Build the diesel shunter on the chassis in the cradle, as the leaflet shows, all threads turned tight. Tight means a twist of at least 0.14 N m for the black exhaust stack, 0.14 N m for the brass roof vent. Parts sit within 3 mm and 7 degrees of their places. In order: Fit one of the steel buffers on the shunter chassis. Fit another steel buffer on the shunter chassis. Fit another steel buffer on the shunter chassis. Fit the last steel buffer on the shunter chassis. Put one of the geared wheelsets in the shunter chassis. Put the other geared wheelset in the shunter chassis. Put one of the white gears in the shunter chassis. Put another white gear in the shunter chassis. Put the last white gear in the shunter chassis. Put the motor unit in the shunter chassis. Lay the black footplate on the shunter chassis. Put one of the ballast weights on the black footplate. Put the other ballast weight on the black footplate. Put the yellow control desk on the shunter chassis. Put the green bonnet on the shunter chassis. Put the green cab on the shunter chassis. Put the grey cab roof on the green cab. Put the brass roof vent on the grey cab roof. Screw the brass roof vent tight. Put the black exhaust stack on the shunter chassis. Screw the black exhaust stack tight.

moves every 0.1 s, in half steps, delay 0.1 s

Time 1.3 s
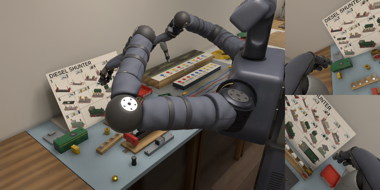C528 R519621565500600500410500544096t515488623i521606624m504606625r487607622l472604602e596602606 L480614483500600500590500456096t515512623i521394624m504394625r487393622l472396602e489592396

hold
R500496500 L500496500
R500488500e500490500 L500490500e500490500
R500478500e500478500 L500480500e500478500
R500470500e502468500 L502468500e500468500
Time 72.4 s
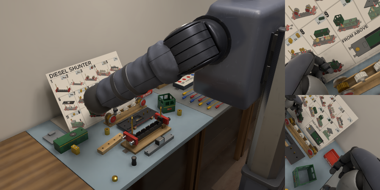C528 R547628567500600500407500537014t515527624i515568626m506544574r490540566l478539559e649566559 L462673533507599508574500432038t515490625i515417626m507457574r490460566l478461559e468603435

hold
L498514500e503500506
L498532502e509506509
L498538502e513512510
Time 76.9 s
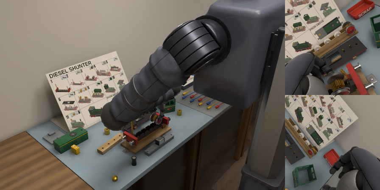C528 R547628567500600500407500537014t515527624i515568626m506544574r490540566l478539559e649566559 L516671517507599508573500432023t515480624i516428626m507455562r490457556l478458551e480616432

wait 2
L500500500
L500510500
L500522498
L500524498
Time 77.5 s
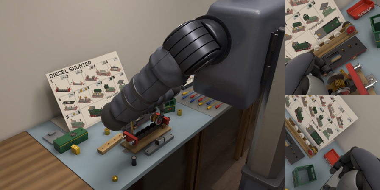C528 R547628567500600500407500537014t515527624i515568626m506544574r490540566l478539559e649566559 L516672517507599508573500432023t515480624i516428626m507455562r490457556l478458551e481617432

L500520500
L500518500t502485497i501515496
L500518498
hold
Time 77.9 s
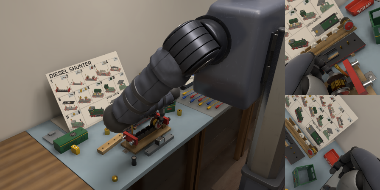C528 R547628567500600500407500537014t515527624i515568626m506544574r490540566l478539559e649566559 L516677517507599508573500432023t516480624i515428625m507455562r490457556l478458551e483618431

L500502498
hold
hold
hold
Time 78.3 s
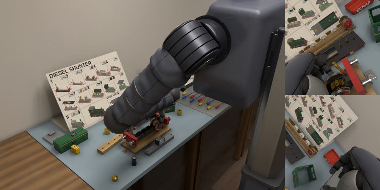C528 R547628567500600500407500537014t515527624i515568626m506544574r490540566l478539559e649566559 L516678517507599508573500432023t516480624i515428625m507455562r490457556l478458551e483618431

L500500500t501492499i501508499
Lt500501500i500501500
Lt500502500i500498500
Lt500503500i500497500
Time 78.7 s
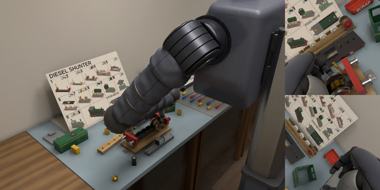C528 R547628567500600500407500537014t515527624i515568626m506544574r490540566l478539559e649566559 L516678517507599508573500432025t516481625i515427626m507455562r490457556l478458551e483618431

Lt500503500i500497500
Lt500506500i500494500m500501503r500501502l500501501
Lt499504500m500501506r500504503l501503503
Li500496500m500500507r500501505l501502505
